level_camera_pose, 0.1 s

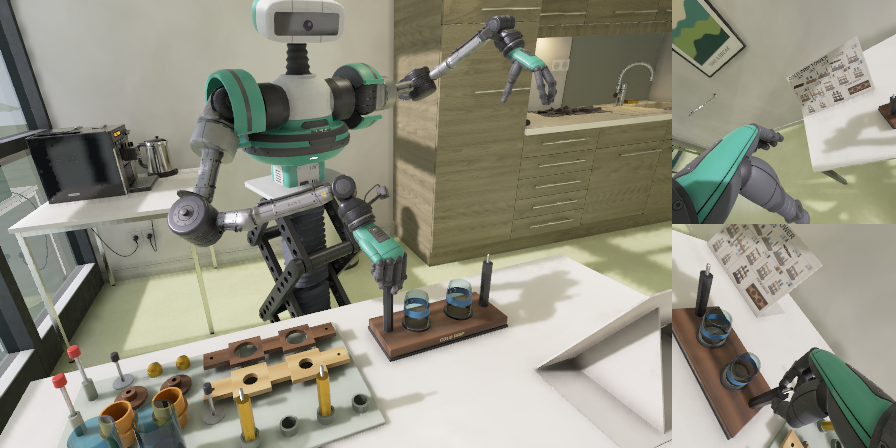R 86 425 676, -1 100 -3, 69 -1 -73, 7, tips 16 32 124, 15 62 125, 7 45 69, -10 42 62, -22 41 56. L 520 104 1096, 0 100 0, -61 0 79, 96, tips 15 12 123, 21 -106 124, 4 -106 125, -13 -107 122, -28 -104 102. Base. Camera 1309, -2 38 92, 100 5 0
R522606419499600497569499427007t500500500i500500500m500500500r500500500l500500500 L630526524500600500439500579096t500500500i500500500m500500500r500500500l500500500 B500500500

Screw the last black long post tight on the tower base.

R522606419499600497569499427008t500497499i500503500m500500499
